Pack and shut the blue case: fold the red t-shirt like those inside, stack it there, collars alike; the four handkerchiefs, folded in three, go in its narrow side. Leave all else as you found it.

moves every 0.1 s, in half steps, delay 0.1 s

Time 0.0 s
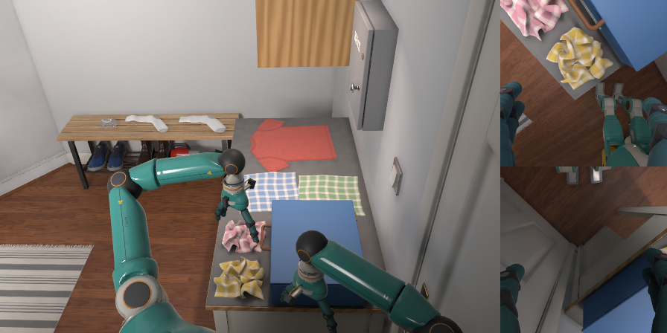C536 R527740420500600500429501571126t500425646i512574647m488574647e579692369 L481732491500600500572500430126t500575645i512426647m488426647e407686486

hold
L499496502499490502500
L498492503496476503500
L497488505496466503500
L498488508495462504500
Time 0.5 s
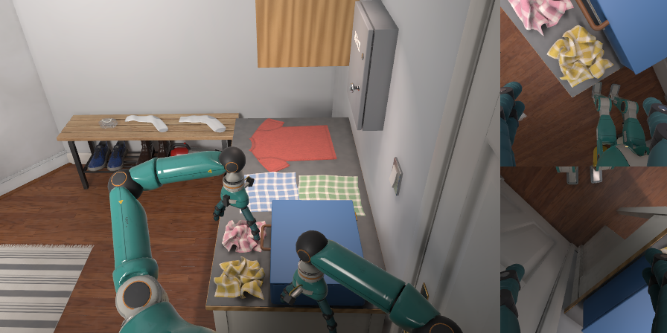C536 R527740420500600500429501571126t500425646i512574647m488574647e579692369 L481730491499600499580500439126t500575645i512426647m488426647e407686486

L498486508495462504500
L495486509495464502500
L496488507495464502500
L496488507495462502500
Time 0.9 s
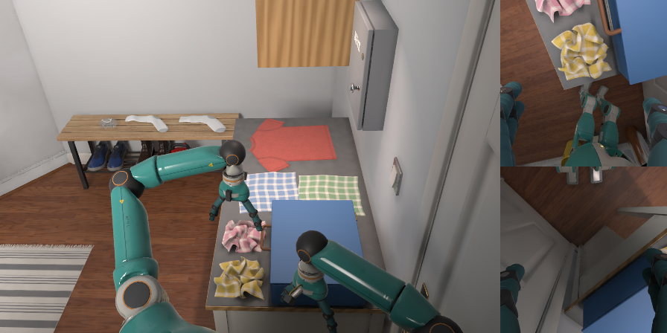C536 R527741420500600500429501570126t500425646i512574647m488574647e579692369 L480728493498600494593499464126t500575645i512426647m488426647e408686486

L496488507495462502500
L495486509495464502500
L495486509495464502500
L496488507493462501500
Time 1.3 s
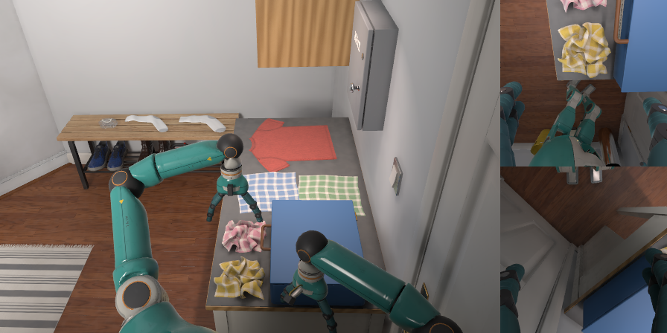C536 R527740420500600500429501570126t500425646i512574647m488574647e579692369 L479725494499599490600500491126t500575645i512426647m488426647e408685486

L496488507493462501500e494490494
L496488507496464500500e494490494
L496486507496464500500
L496488507494462499500
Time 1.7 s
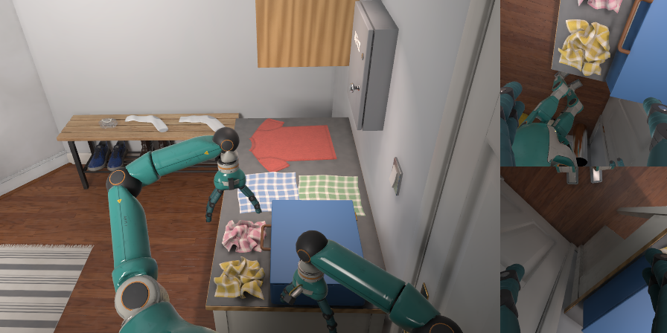C536 R527741420500600500429501570126t500425646i512574647m488574647e579692369 L478722496503599486598500519126t500575645i512426647m488426647e407684485

L496488507495464497500
L496488507495464497500
L496486507495462497500
L496488507495462497500
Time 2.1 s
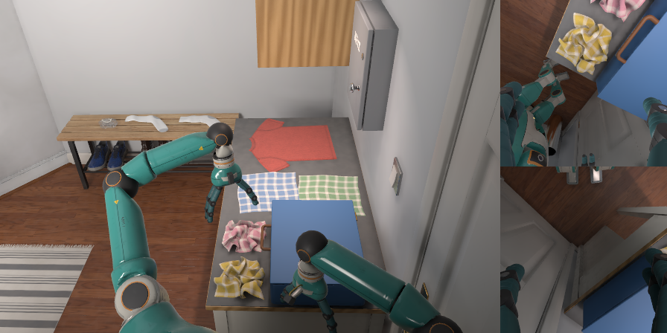C536 R526740420500600500429501570126t500425646i512574647m488574647e579692369 L478719497509598483589500545126t500575645i512426647m488426647e405684484

L494488506495464497500
L494488506495464497500
L494488506496464495500
L496488507496462495500
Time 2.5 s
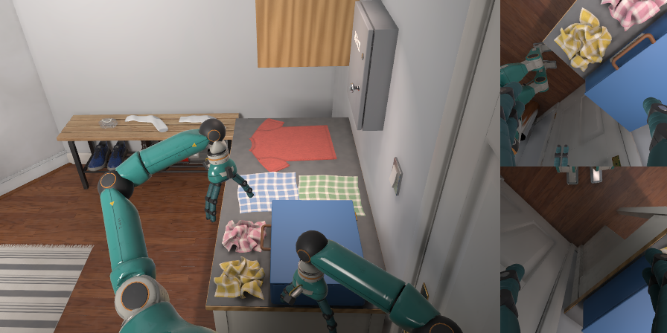C536 R526740420500600500429501570126t500425646i512574647m488574647e579692369 L477717499516597483573500568126t500575645i512426647m488426647e401685483

L494488506496462495500
L494488506496464495500
L497490505497474496500
L499496502498488499500
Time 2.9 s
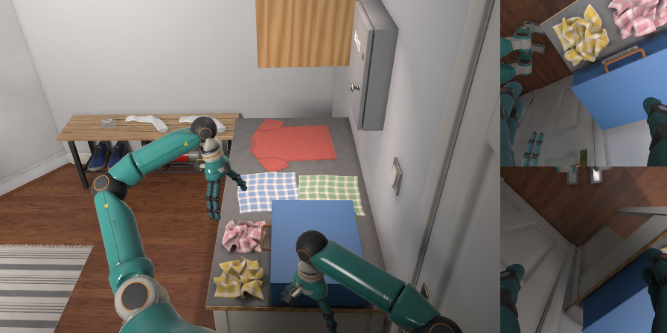C536 R526740420500600500429501570126t500425646i512574647m488574647e579692369 L476714500524596485552500585126t500575645i512426647m488426647e397685482

hold
hold
L500500500500498500500
L498494503499484497500
L495490504498470495500
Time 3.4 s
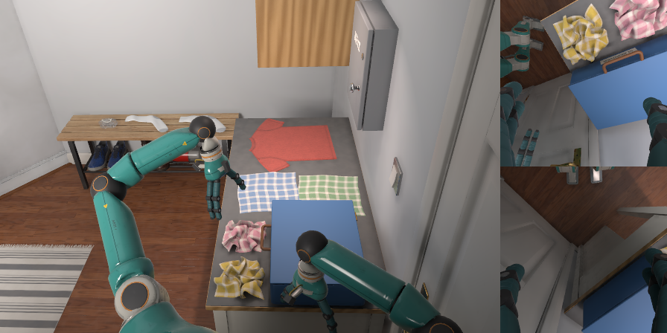C536 R527740420500600500429501571126t500425646i512574647m488574647e579692369 L476714500525596486549500587126t500575645i512426647m488426647e397685482

L494488506498464495500
L494488506498464495500
L496488507498464495500
L497488505498462495500
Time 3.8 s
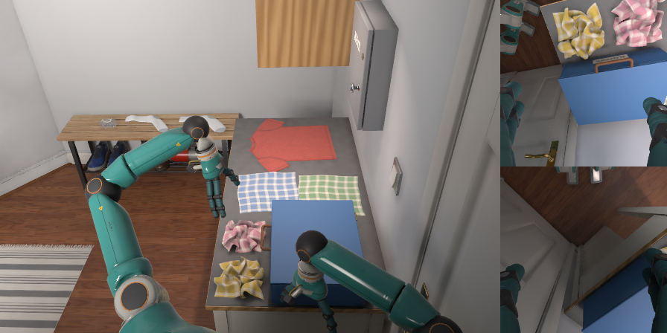C536 R526740420500600500429501570126t500425646i512574647m488574647e579692369 L475711502531595491527500596126t500575645i512426647m488426647e393686480

L495488504500462496500
L494488506501462494500
L495488504499464493500
L497488505500464496500
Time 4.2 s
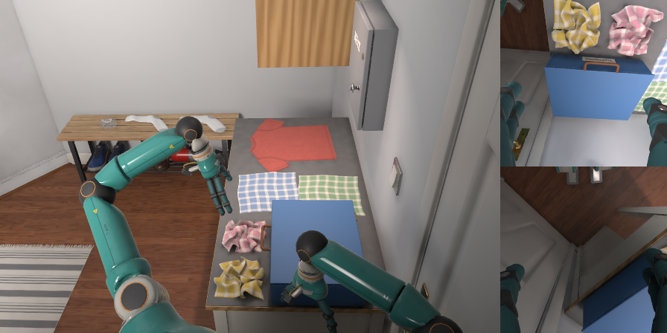C536 R527740420500600500429501570126t500425646i512574647m488574647e579692369 L474708503537593501499500600126t500575645i512426647m488426647e389687478

L497488505500462496500
L497488505501462494500
L495486504503464495500
L495488504503464495500
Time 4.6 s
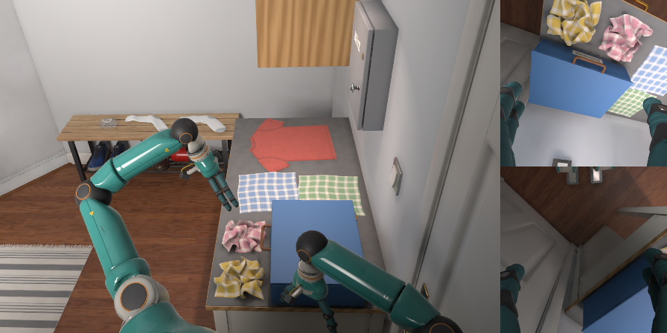C536 R527741420500600500429501570126t500425646i512574647m488574647e579692369 L474706505539591512471500596126t500575645i512426647m488426647e387687477

L497488505503462495500
L496488507503462495500
L497488505503464495500
L497488505503462495500
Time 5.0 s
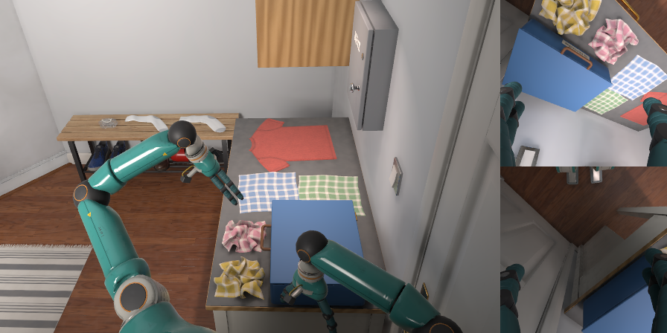C536 R527740420500600500429501570126t500425646i512574647m488574647e579692369 L473703506538589524446500584126t500575645i512426647m488426647e386687477

L497488505505462496500e505488498
L497488505505462496500
L497486505505464496500
L499488506505464498500
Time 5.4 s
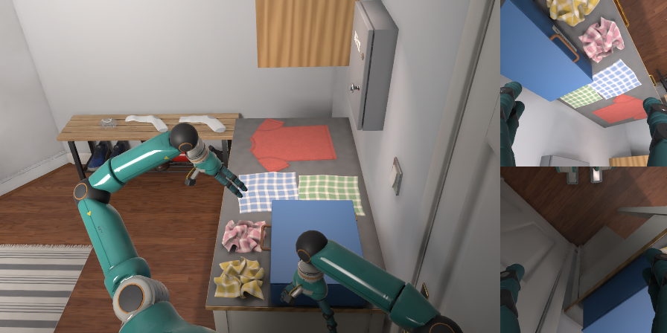C536 R527740420500600500429501570126t500425646i512574647m488574647e579692369 L472700507532587537425500566126t500575645i512426647m488426647e387685477

L499488506505462498500
L497488505504464497500
L498492503503478499500
hold
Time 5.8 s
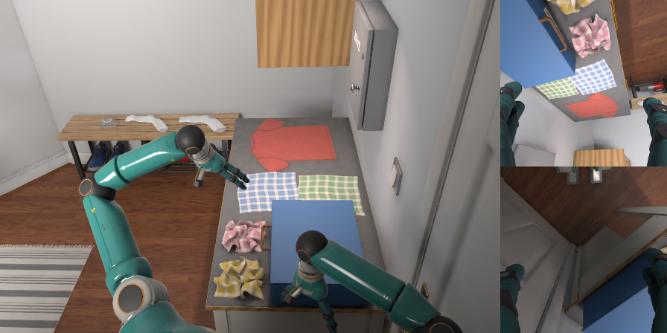C536 R527741420500600499429501570126t500425646i512574647m488574647e579692369 L471697509523585547410500543126t500575645i512426647m488426647e391683478

hold
hold
B499502498
B498505494
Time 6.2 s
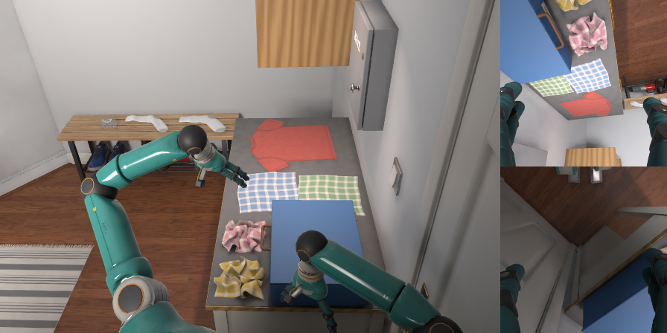C536 R526740420500600500429501571126t500425646i512574647m488574647e579692369 L471697509521585548408500540126t500575645i512426647m488426647e392682478

B497508489
B497512485
B495515481
B494519477
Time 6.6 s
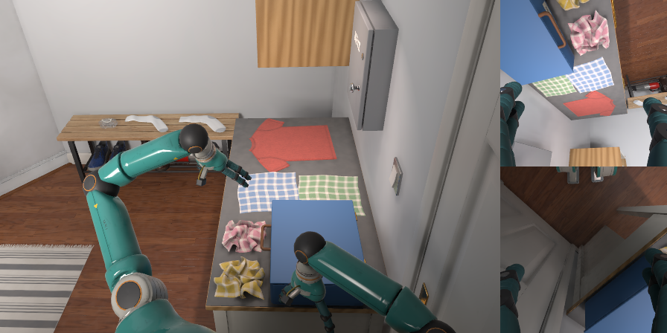C536 R525740420500600500432500573126t500425646i512574647m488574647e576692367 L473697510523585548410500543126t500575645i512426647m488426647e393682482

B493522472
B493525469
B492527466
B491529463
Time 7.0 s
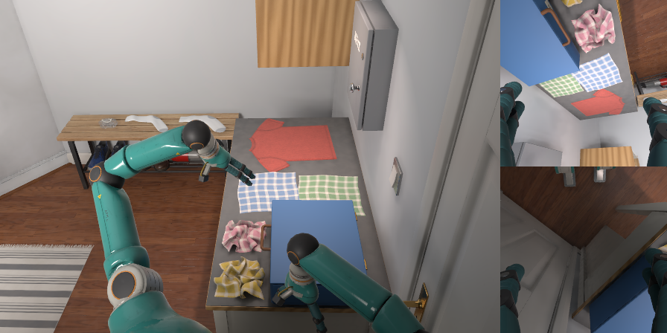C536 R521740418500600500438500579126t500425646i512574647m488574647e568692362 L477697513527585546414500551126t500575645i512426647m488426647e394682491

B490531460
B490534457
B489536454
L499502502 B489538452
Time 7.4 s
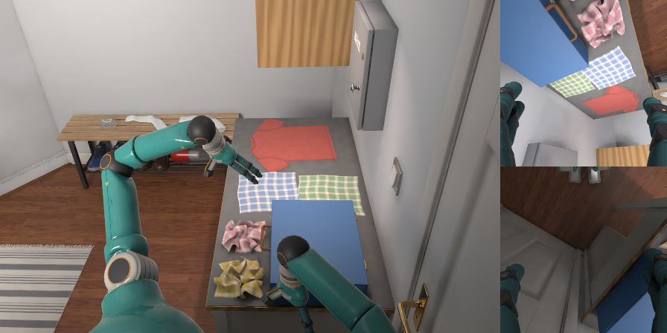C536 R515740417500600500448500586126t500425646i512574647m488574647e555692355 L483697516532585542421500561126t500575645i512426647m488426647e398682504

B489539451
B489539451
B488540450
B488540450
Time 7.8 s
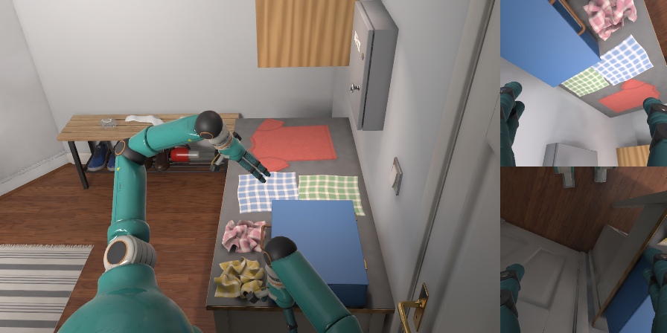C536 R508740417500600500461500592126t500425646i512574647m488574647e538692350 L491697520538585537431500572126t500575645i512426647m488426647e405682520

B488540449
B489539450
B489539451
B489538453
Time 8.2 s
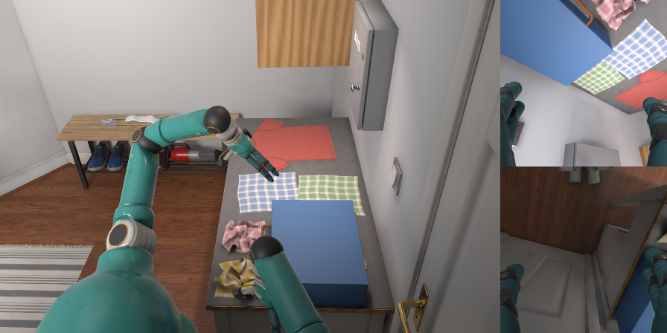C536 R500740417500600500476500597126t500425646i512574647m488574647e520692346 L499697522543585531442500582126t500575645i512426647m488426647e414682534

B489537454
B490535456
B490533458
B491530461
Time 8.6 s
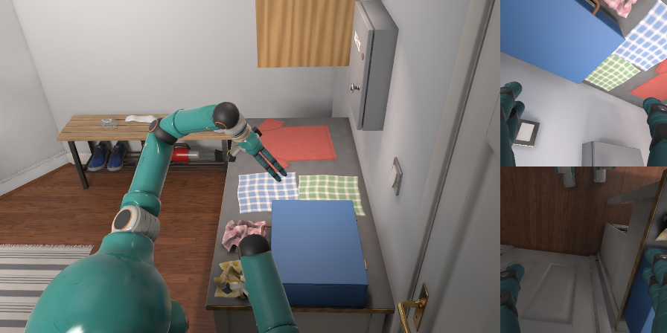C536 R494740419500600499489501599126t500425646i512574647m488574647e504692346 L506697523547585524454500589126t500575645i512426647m488426647e424682547

B492528465
B492526468
B492523471
B493520474
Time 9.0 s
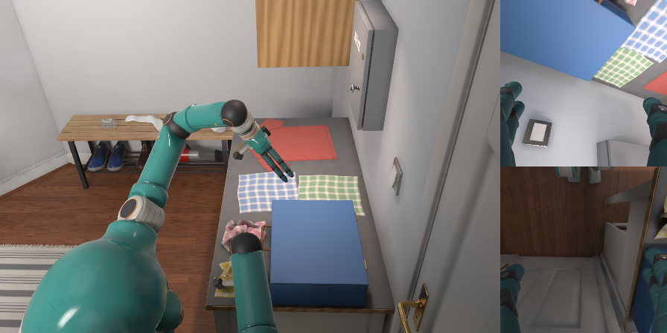C536 R489741421500600499500501600126t500425646i512574647m488574647e491692347 L513697522549585519464500593126t500575645i512426647m488426647e434682556

B495516479
B496513483
B497510487
B498506492
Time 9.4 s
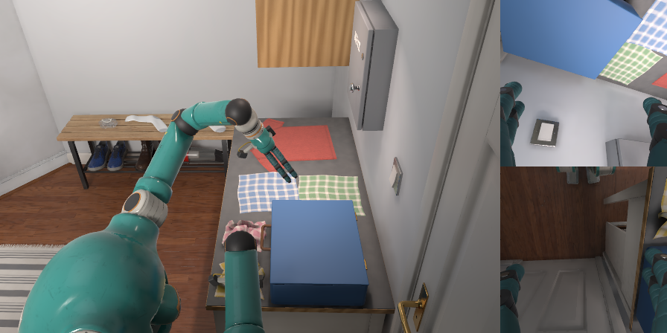C536 R487741422500600499506501600126t500425646i512574647m488574647e483692348 L516697522550585516469500595126t500575645i512426647m488426647e440682560

B499503497
hold
hold
hold
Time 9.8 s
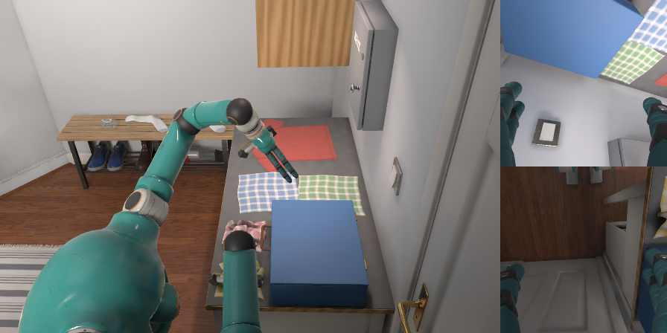C536 R486740422500600499507501600126t500425646i512574647m488574647e481692349 L516697522550585516470500595126t500575645i512426647m488426647e441682561

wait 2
B500503500
B499506500
B499508500
B499508500
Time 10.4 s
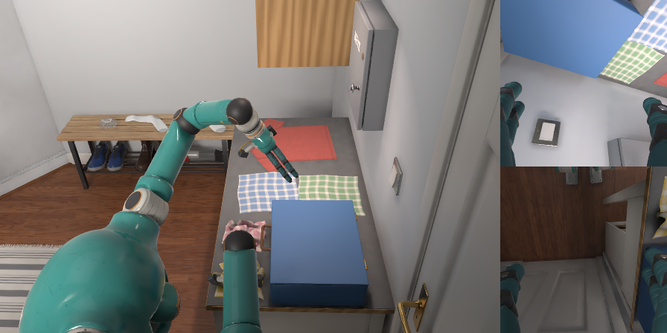C536 R486741423500600500507500600126t500425646i512574647m488574647e481692350 L516697523550585516470500595126t500575645i512426647m488426647e441682562

B499506500
B500503500
hold
hold
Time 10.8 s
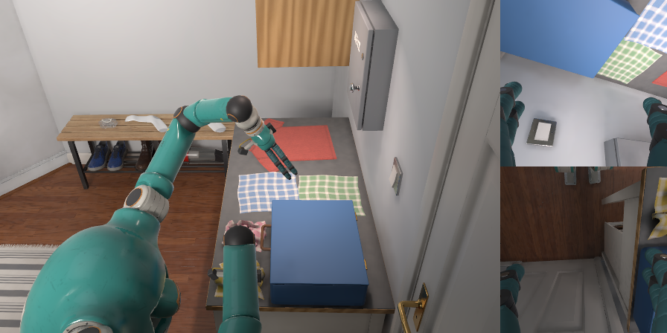C536 R486740426500600499507501600126t500425646i512574647m488574647e481692353 L516697526550585516470500595126t500575645i512426647m488426647e441682565

hold
hold
hold
hold
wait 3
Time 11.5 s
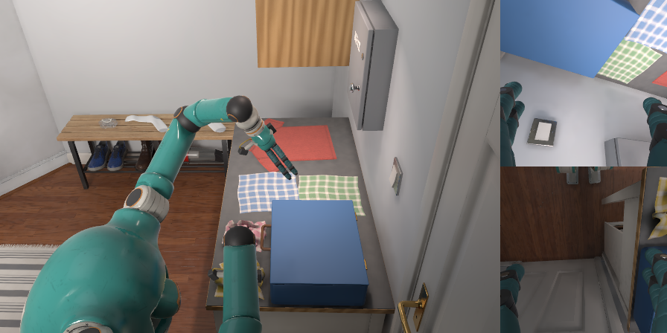C536 R486740426500600499507501600126t500425646i512574647m488574647e481692352 L516697525550585516470500595126t500575645i512426647m488426647e441682565

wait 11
B495501500
B482504500
B467508500
B457511499
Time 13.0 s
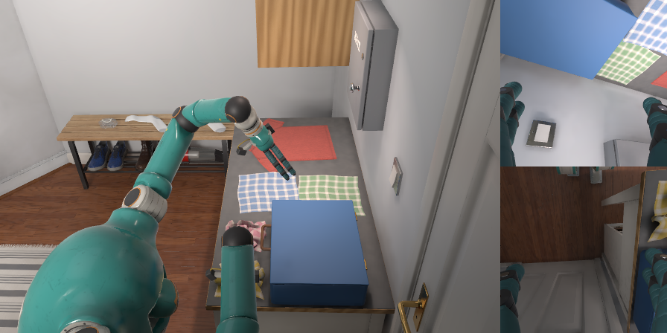C536 R483741427499600500507500600126t500425646i512574647m488574647e478692353 L513698526550585516470499595126t500575645i512426647m488426647e438682566

B457511499
B465508500
B482504500
B496502500
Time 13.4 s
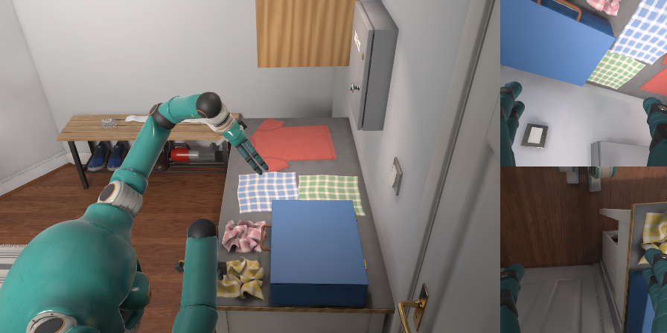C536 R464740432500600499507501600126t500425646i512574647m488574647e461692358 L494697532551585516470500595126t500575645i512426647m488426647e421682571

B502503500
B502506500
B501509500
B500512500
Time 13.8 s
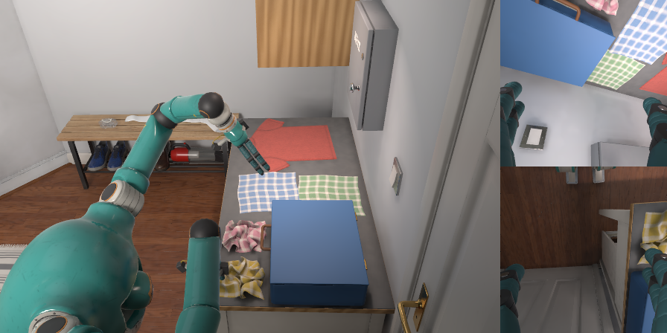C536 R466741434500600500507500600126t500425646i512574647m488574647e460692360 L496697533550585516470500596126t500575645i512426647m488426647e421682573

B499515500
B499518500
B500520500
B500522500
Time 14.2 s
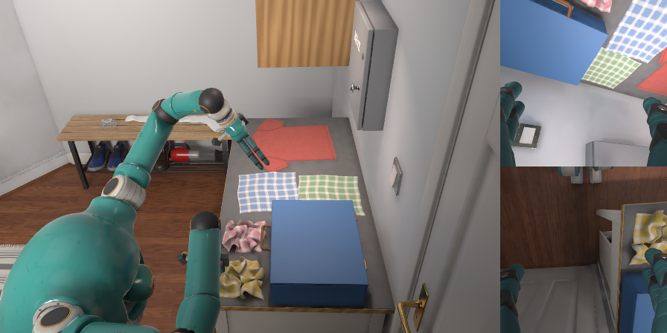C536 R466741440500600500507500600126t500425646i512574647m488574647e461692366 L496697540550585516470500595126t500575645i512426647m488426647e421682579

B500525500
B500528500
B500529500
B500531500
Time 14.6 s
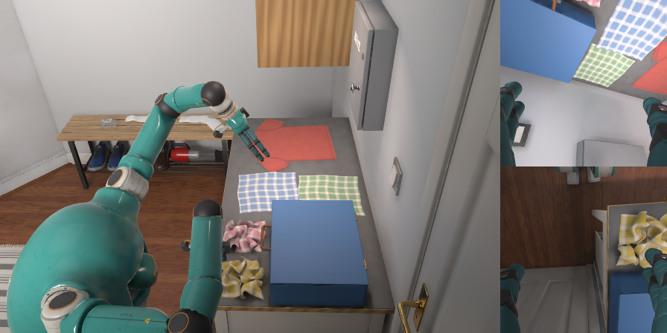C536 R466740451500600500507500600126t500425646i512574647m488574647e462692377 L497697551550585516470500595126t500575645i512426647m488426647e422682589

B500533500
B500535501
B500536501
B500537500
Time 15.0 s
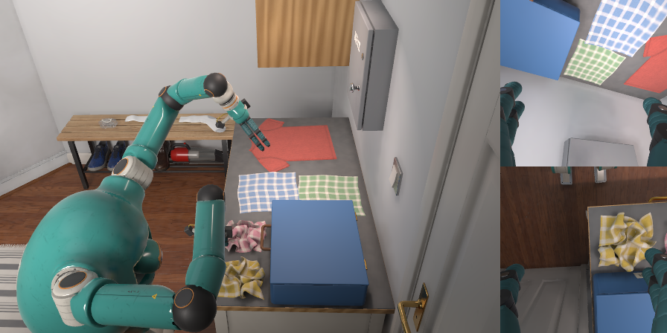C536 R467740466500600500507500600126t500425646i512574647m488574647e462692391 L498697566550585516470500595126t500575645i512426647m488426647e423682603

B500538500
B500539500
B500539500
B500540500
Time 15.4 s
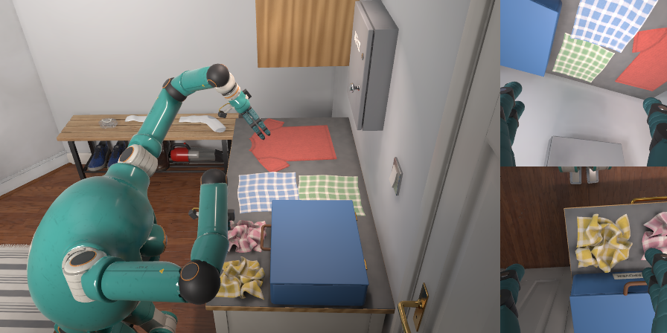C536 R468740483500600499507501600126t500425646i512574647m488574647e464692407 L499697582550585516470500595126t500575645i512426647m488426647e423682620

B500540500
B500540500
B500540500
B500539501
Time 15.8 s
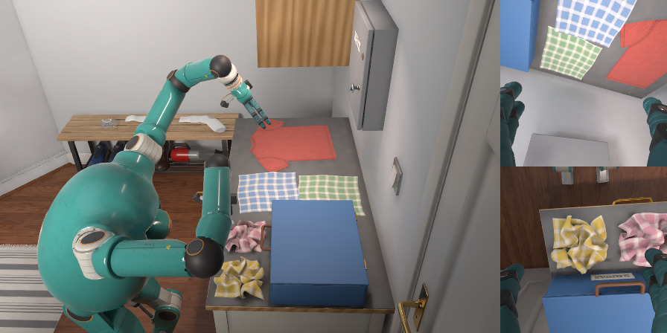C536 R469740500500600499507501600126t500425646i512574647m488574647e465692425 L500697600550585516470500595126t500575645i512426647m488426647e425682637

B500539501
B500538500
B500537500
B500535500
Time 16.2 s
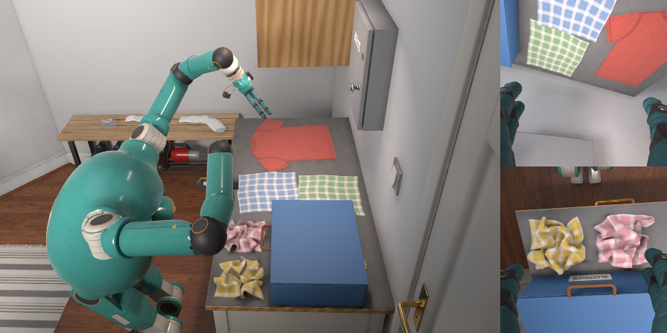C536 R470740517500600499506501600126t500425646i512574647m488574647e466692441 L501697616550585516470500595126t500575645i512426647m488426647e425682654

B500533500
B500532500
B500530500
B500528500
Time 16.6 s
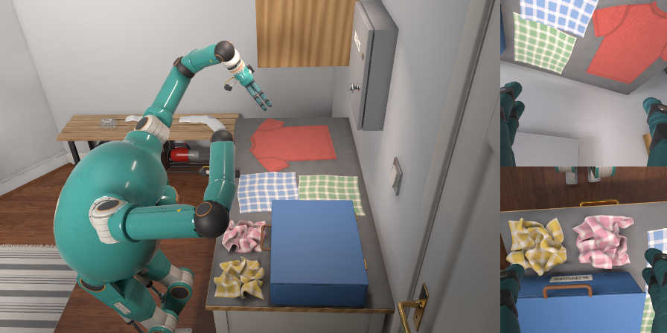C536 R471740531500600499506501600126t500425646i512574647m488574647e467692456 L502697631550585516470500595126t500575645i512426647m488426647e426682668

B500526500
B500523500
B500521500
B500519500
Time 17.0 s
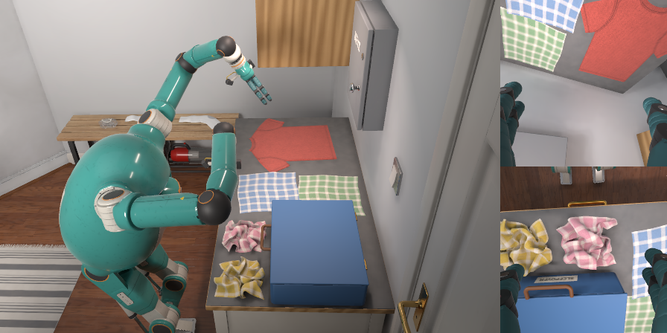C536 R472740542500600499506501600126t500425646i512574647m488574647e467692467 L502697642550585516470500595126t500575645i512426647m488426647e427682680

B500516500
B500513500
B500510500
B500508500
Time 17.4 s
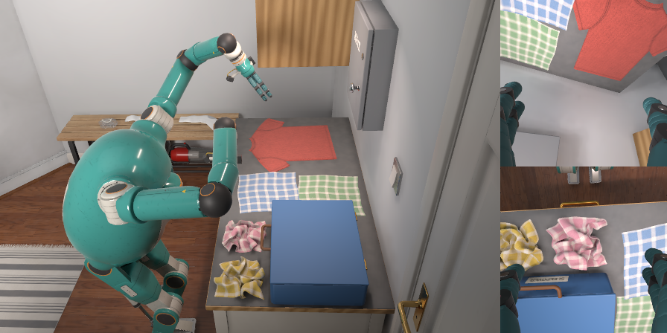C536 R472740548500600499506501600126t500425646i512574647m488574647e468692474 L503697648550585516470500595126t500575645i512426647m488426647e427682687

B500505500
hold
hold
hold
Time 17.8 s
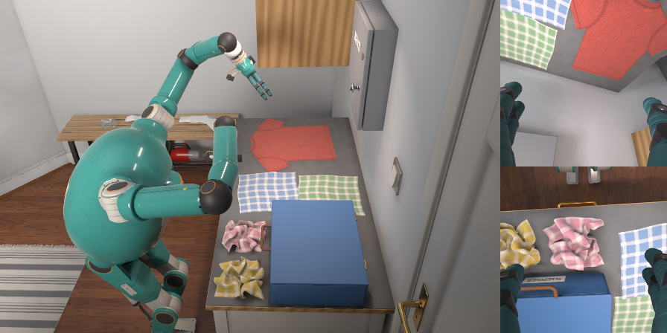C536 R473740550500600499506501600126t500425646i512574647m488574647e468692477 L503697650550585516470500595126t500575645i512426647m488426647e427682689

hold
hold
R505506491498486495500t500505500i500495500m500495500
R511514481498474487500t500512500i500488500m500488500
